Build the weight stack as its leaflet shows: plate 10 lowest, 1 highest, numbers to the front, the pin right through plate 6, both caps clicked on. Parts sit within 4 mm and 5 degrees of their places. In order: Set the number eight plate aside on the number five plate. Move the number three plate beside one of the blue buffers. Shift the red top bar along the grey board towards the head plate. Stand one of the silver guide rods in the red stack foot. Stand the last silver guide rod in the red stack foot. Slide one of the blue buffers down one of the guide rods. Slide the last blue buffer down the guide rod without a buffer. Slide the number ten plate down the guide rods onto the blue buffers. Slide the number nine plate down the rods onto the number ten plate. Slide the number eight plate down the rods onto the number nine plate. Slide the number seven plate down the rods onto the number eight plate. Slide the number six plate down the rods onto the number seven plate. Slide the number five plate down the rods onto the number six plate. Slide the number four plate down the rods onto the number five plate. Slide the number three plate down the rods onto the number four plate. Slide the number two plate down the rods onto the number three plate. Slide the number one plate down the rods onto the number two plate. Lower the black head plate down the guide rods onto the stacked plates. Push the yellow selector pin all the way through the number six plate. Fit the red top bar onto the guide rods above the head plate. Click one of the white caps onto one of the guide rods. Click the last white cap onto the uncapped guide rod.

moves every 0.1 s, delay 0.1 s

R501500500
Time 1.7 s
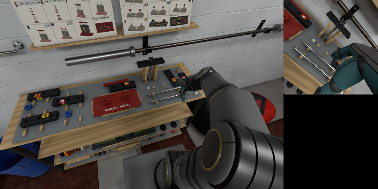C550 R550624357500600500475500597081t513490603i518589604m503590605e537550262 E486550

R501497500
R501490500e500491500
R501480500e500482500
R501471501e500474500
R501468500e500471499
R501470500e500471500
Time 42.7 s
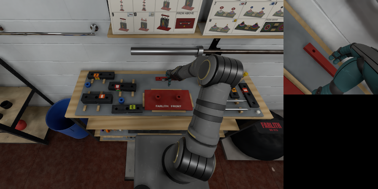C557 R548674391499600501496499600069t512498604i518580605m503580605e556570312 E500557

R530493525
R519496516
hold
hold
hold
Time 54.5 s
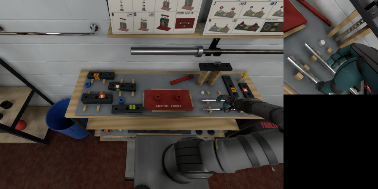C557 R621675343500600500500500600041t513513604i518566605m503566605e595573269 E500557

R529509501t500503500i500497500m500498500
R537513502t501513498i500490499m500494499
R540516502t500494501i500502501m500500501
R538519502m500501500
R530522502500500500500
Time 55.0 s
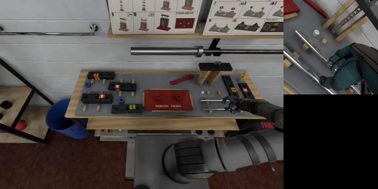C557 R633679344500600500501500600026t513522604i518559605m504561605e599579271 E500557

R522525501
R513525500
R507525500
R503523500
R501521500
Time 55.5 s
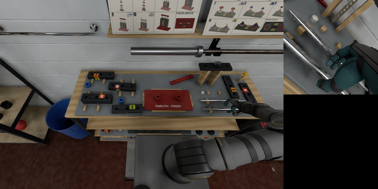C557 R640689344500600500501500600034t513516605i518562606m504563605e603589274 E500557

R501518500
R500514500
R500509500
R500505500
Ri500501500
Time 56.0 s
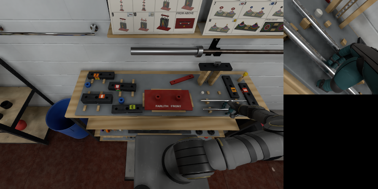C557 R640694344500600500501500600034t513516605i518562606m504563605e605595275 E500557

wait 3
R500496500i500502500
R500489500
R500488500t499500500
Ri500500499
Rt500501500i500499500
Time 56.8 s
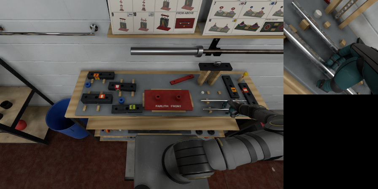C557 R640692344500600500501500600035t513516605i518564605m504563605e604593274 E500557

Rt501500500
hold
hold
Rt500505500i500495500m500495500
R500499500
Rt500505500i500495500m500495500
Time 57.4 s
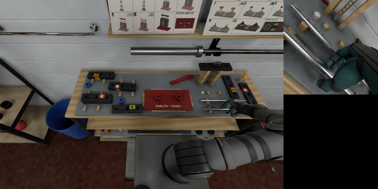C557 R640691344500600500501500600030t513518605i518560605m504561605e604592274 E500557

Rt500505500i500495500m500495500
R501499500t500505500i500495500m500495500
Rt499505500i500495500m500495500
Rt499505500i500494500m500495500
Rt500505500i500494500m500495500
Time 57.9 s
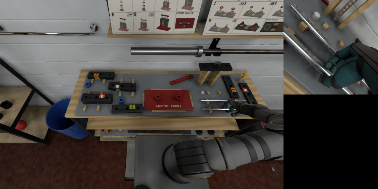C557 R640691344500600500501500600015t513525605i518553606m504553605e604592274 E500557

Rt500503500i500499500m500499500
Rt501507498i500495498m500498499
Rt501514495i499491496m500496498
R500500500t502519492i499487495m500494497
Rm500494497
Rt502519493i500487495m500493497
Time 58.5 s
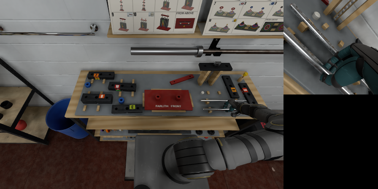C557 R640691344500600500501500600011t513528604i517551605m503552605e604592274 E500557

hold
hold
R500493500
R500488500
R500487500
hold
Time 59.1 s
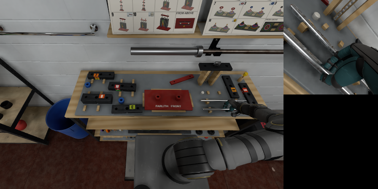C557 R640690344500600500501500600011t513528604i519551605m503551605e604591274 E500557

R500493500
hold
hold
hold
R496489502500500499500
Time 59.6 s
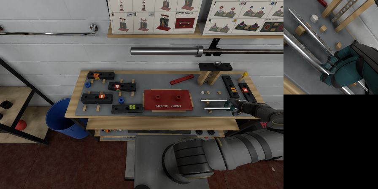C557 R640688344500600500501500600011t513528604i519551605m503551605e603590274 E500557

R491481506500499497500
R481472514501498494500
R471467522501497490500
R460464530502496486500
R451462535502495482500
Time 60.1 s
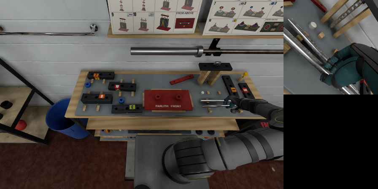C557 R636682348505600501499499600011t513528604i519551605m503551605e600583274 E500557

R446463537503495479500
R443464537503494476500
R443465535503493475500
R443467532503493475500
R443469527504493475500e456472523
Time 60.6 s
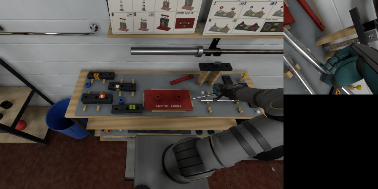C557 R617668362533594506492497600010t513528604i519551605m503551605e588568280 E500557

R443471522504492475500e458477520
R443473515505492475500e461481515
R443476509505492475500e463485513
R442479503505492476500
R442482499506492476500
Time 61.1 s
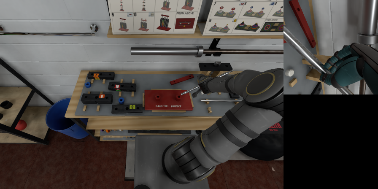C557 R597658371559580514481496598010t513528604i519551605m503551605e572559288 E500557

R442484495506492476500
R442486493507492475500
R442487492507492475500e482505522
R442487491508492476500
R441487490508492476500
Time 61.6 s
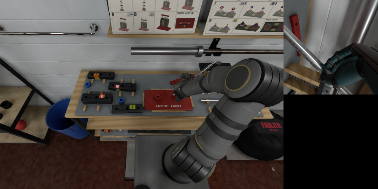C557 R573650370580552529468496595010t514528604i519551605m503551605e562557294 E500557

R439488490508492476500
R436489490508493476500
R435490490508493477500e470527539
R439492490507494479500e469528535
R445495490506495483500t499519493i498486495m501493497
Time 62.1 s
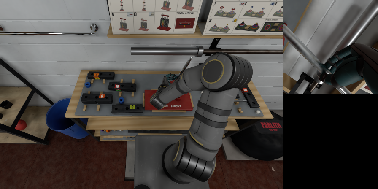C557 R549645367588521542457499591010t514528604i519551605m503551605e553564306 E500557

R456500492505496486500
R466505494504497490500
R479506496
R489504498501499497500
hold
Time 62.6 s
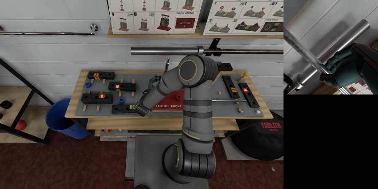C557 R531645365588502547453501588010t513528604i518550605m504551605e543573316 E500557

R500499499500500499500
hold
hold
R499500497
R496501494e493501501
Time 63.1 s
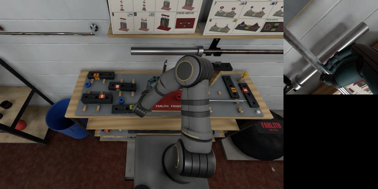C557 R530645365588500548452502588010t513528604i518550605m504551605e542574317 E500557

R494502492e489501500
R494502492e486501499
R497504494e487501499
R499505497e488502500
R500506499e489502500
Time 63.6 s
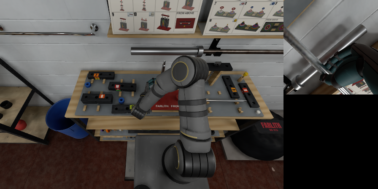C557 R528647362588500548452502588010t513528604i518550605m504551605e538574317 E500557

R501505499e490502500
R501504499e492502500
hold
R501503500
hold
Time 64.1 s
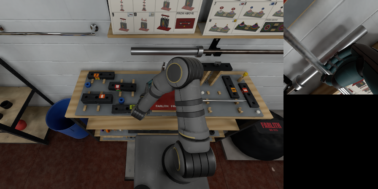C557 R528648362588499547453501588010t511528604i518550605m504551605e535575317 E500557

hold
Rt504519493
R501501499
R501499499
R501497499e496495495
R501494500e494492492
R501493500e493490491
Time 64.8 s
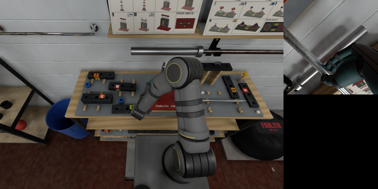C557 R528648362588500548452501588010t511528604i518550605m504551605e534574317 E500557

R501493499
hold
hold
hold
hold
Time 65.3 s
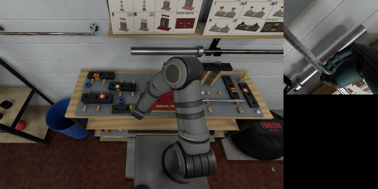C557 R528647362588500548452502588010t513527605i518550605m504551605e533572314 E500557

hold
R502500500
R503502500
R503503500
R502504500
R501504500
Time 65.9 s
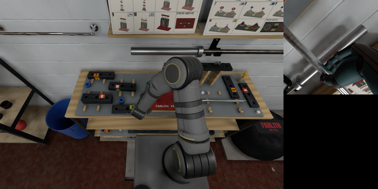C557 R529647362588500548452502588010t513527605i518550605m504551605e533572315 E500557

R501504499
Rt503519493m500494498
R501503499
hold
hold
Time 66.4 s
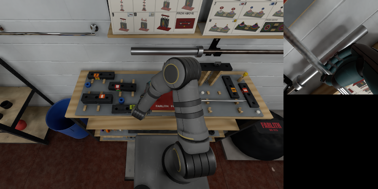C557 R529648363588500547453501588010t511528604i518550605m504551605e532574316 E500557

R501499500
R501497499t505519493
R501494499
R500493499
hold
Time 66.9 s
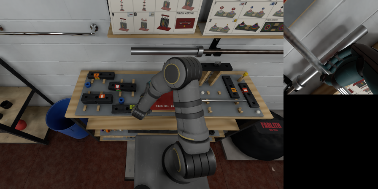C557 R529648362588500548452502588010t513527605i518550605m504551605e533573315 E500557

R501495500
hold
hold
hold
R501498499
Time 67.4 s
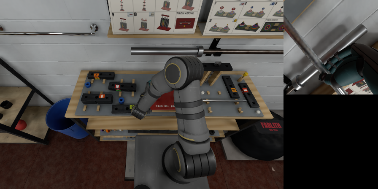C557 R529647362588500548452502588010t515527605i518551606m504549605e533572314 E500557

Rt500520492m500496498
hold
R501498498
Rt499519493
hold
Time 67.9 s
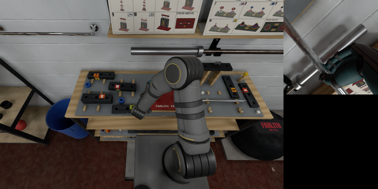C557 R529647362588500548452502588010t515528604i518551606m504550605e533572314 E500557

hold
hold
R502498501498500500500
R502497502495500499500
R503497503493500499500
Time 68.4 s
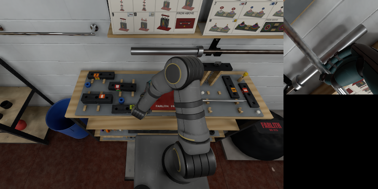C557 R529646362588500548452503588010t514528604i518551606m504550605e533571314 E500557

R503497504492500499500
R503497504492500499500
R503497504492500499500
R502498502494500499500
R502498501
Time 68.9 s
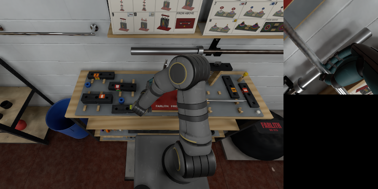C557 R530646364588504547453513587010t514528604i518551606m504550605e535568311 E500557

Rt499519493
hold
hold
R501500502
R500502504
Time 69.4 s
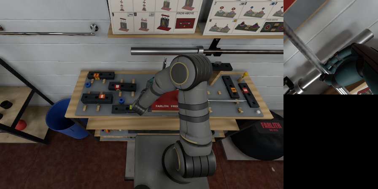C557 R530646364588505547453515587010t513528604i518551606m504551605e535567310 E500557

R500504504
R500505502
R501506500
R501506499
hold
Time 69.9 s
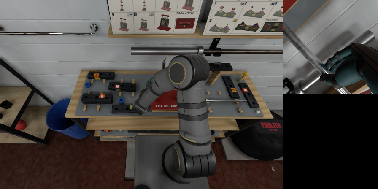C557 R529648366588504547453515587010t513528604i518551606m504551605e535569312 E500557

hold
hold
hold
R501499499
R501497499
R501494499
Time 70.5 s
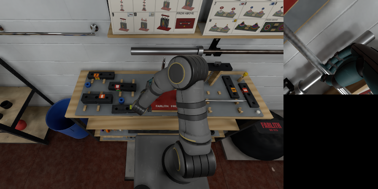C557 R529648366588504547453514587010t511528604i518551606m504551605e535569313 E500557

R501493499
R501493499
hold
hold
hold
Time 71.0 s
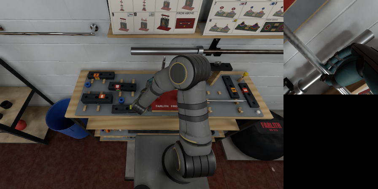C557 R529647366588505547453515587010t512528604i518551606m504551605e535568311 E500557

hold
R502497498502500501500
R502497497505500501500
R502497496507500502500
R502497496508500502500
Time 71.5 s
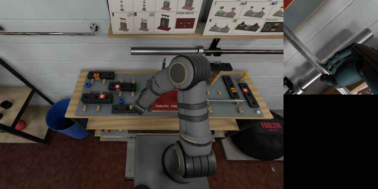C557 R530646365588504547453512587010t512528604i518551606m504551605e535568311 E500557

hold
Rt502518494i498485494
hold
hold
R499500497
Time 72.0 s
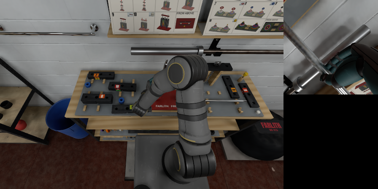C557 R530646364588503547452506588010t513528605i516551606m504551605e534569312 E500557

R497502495
R496504494
R498505496t499519492i501486494
R500506497
R501506499
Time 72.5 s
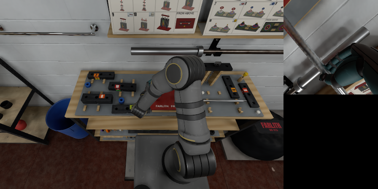C557 R529648363588503548452506588010t514528605i516551605m504550605e533570313 E500557

hold
hold
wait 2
R501500499
R501497499
R501494499e504497497
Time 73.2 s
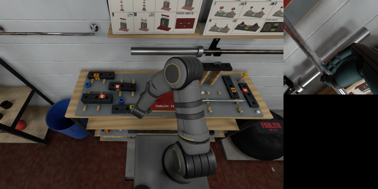C557 R529648363588502547453506588010t512528604i516551605m504550605e533572314 E500557

R501493499
R501493499
hold
hold
Rt500518494
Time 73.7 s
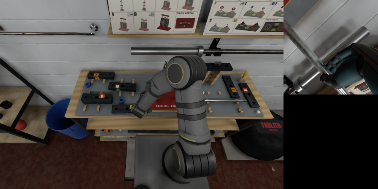C557 R529647363588503547452506588010t513528604i516551605m504550605e534570313 E500557

hold
hold
R503500499
R505501498
R506503498
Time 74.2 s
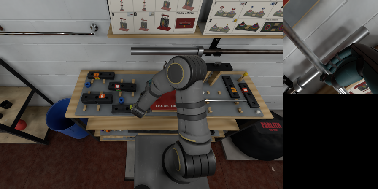C557 R529646363588503547452506588010t513527605i516551605m504550605e534570313 E500557

R504504498
R503505499
R501504499
R501504499
hold
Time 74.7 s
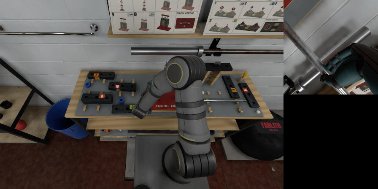C557 R530648363588502547452506588010t512527605i516551605m504550605e534571314 E500557

hold
hold
R501499500
R501497500
R502494499
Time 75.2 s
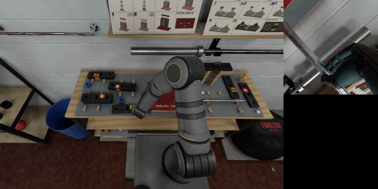C557 R530648363588502548452506588010t511527604i516551605m504550605e534571314 E500557

R502493499
R501493499
hold
hold
hold
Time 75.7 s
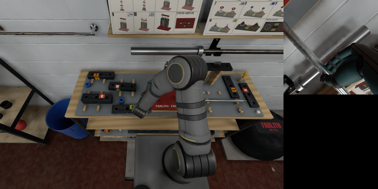C557 R530647363588503547453506588010t512527605i516550605m504550605e534570313 E500557

hold
R503500500
R504501501
R504503501
R502503500
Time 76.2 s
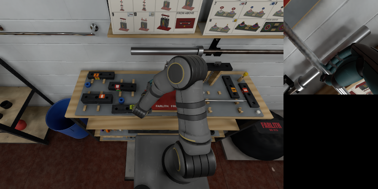C557 R530647363588503547452506588010t512527605i516550605m504550605e534570313 E500557

R501504500
R501504499
hold
hold
hold
